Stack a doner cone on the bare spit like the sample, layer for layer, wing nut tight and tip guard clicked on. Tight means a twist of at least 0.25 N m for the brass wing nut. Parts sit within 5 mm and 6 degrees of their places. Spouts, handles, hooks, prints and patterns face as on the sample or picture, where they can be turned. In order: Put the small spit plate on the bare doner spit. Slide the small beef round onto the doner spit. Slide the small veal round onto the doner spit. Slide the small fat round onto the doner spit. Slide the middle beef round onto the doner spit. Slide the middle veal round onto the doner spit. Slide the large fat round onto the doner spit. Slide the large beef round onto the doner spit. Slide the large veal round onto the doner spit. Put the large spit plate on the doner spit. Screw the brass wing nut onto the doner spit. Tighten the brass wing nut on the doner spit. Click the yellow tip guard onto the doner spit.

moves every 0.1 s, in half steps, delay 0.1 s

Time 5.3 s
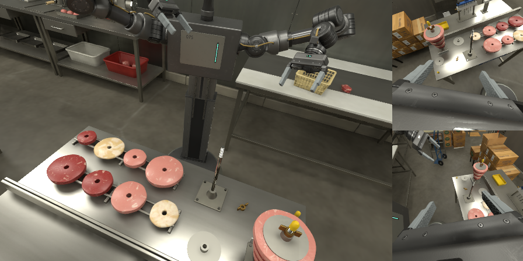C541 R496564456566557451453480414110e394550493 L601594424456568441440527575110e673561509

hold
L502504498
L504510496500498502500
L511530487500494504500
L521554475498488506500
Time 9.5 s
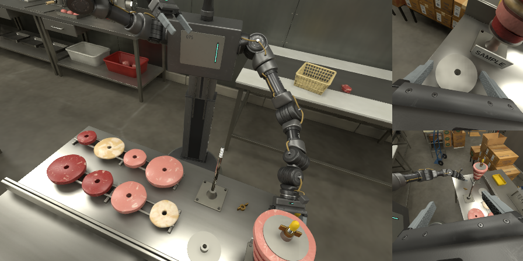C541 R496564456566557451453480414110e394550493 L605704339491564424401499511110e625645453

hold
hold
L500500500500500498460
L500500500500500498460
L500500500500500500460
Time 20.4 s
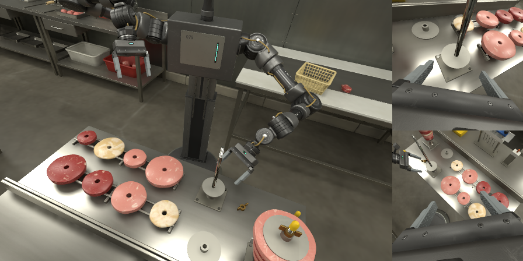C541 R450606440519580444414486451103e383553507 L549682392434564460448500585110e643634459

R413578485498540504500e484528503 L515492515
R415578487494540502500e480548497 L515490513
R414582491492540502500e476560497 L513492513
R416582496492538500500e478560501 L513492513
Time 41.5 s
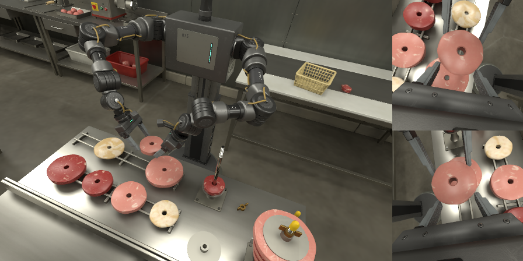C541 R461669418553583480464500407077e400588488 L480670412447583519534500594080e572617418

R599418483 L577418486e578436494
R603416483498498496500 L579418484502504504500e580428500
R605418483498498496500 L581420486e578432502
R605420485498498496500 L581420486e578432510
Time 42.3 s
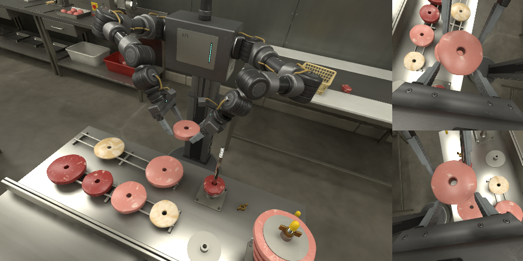C541 R497638411552583478461500408077e422570478 L516639405448583521537500593080e604589419

R608430496498498498500 L586432499500502502500e568444536
R612436504 L590438509e572452542
R609448516498494498500 L587448519500498502500e576460548
R589472529498490496500 L568474536502494502500e574484546
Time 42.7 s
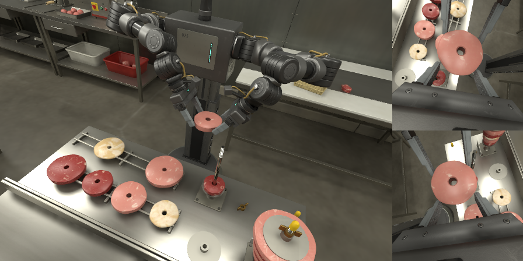C541 R517626411552583478461500408077e438562475 L535626404448583521537500593080e619577427

R562496537498488496500 L542496546502492502500
R532508532498490496500 L512508539502494502500
R515508517498494496500 L495508524
R508504506 L487504511502500502500
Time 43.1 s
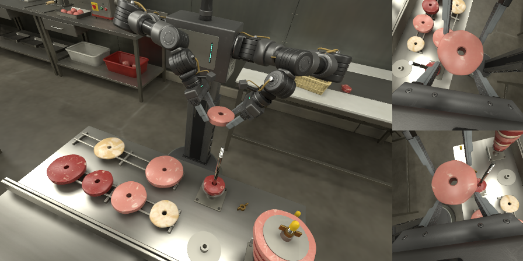C541 R526625417553583481466500406077e444560475 L545625410447583518532501595080e631576434

L490502507
hold
hold
hold
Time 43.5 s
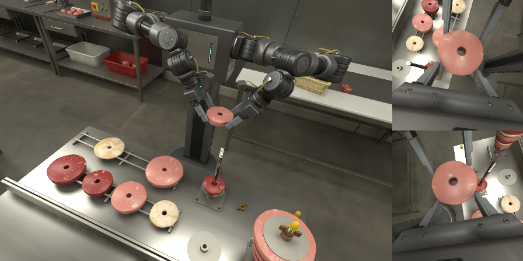C541 R526625417553583482467501406077e443561475 L544626411447583518532500595080e632577435

B504500502
B515500506
B529500511
B543501517
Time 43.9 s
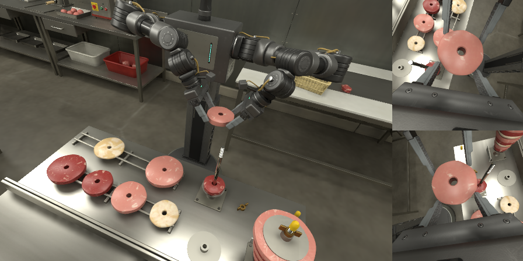C541 R526624415553583482468500405077e442561472 L545625409447583517531501595080e632577433

B552501521
B556501521
R512500495 L492500500 B553501519
B546501519
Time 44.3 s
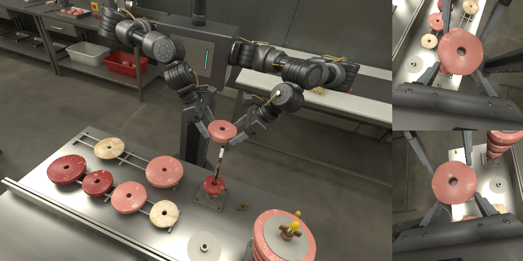C541 R525626393554583486473501404077e439561448 L545626388446583514525500597080e631577420

L491494514 B534501514
B519500507
hold
hold
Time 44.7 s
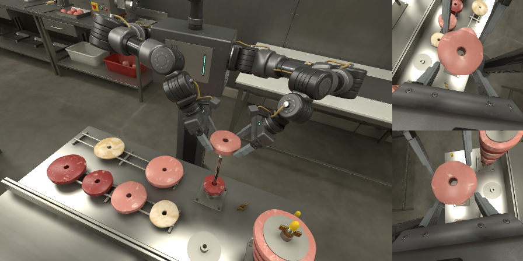C541 R526626381555583488477501403077e438561431 L546626377445583512522500598080e631576411

hold
L490496505
hold
R510502495500498496508
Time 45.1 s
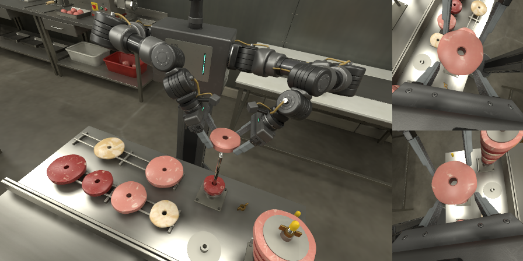C541 R526625383555583487477500403077e438561431 L546625379445583512522500598080e631576411

hold
L490496507500502504500
L490496507
R512496505
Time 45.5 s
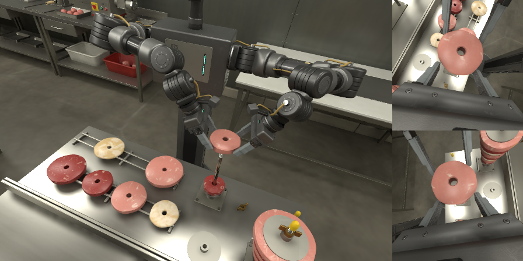C541 R526625382555583487477501403077e438561431 L546626378445583512522500598080e631577411

hold
hold
hold
hold
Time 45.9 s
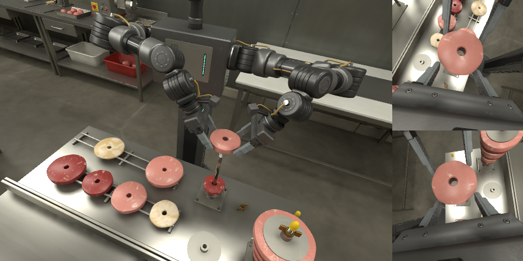C541 R526625382555583487477501403077e438561431 L546626378445583512522500598080e631577411

hold
R512502507 L491502510
R513510511 L491510512
R514530509 L491530512
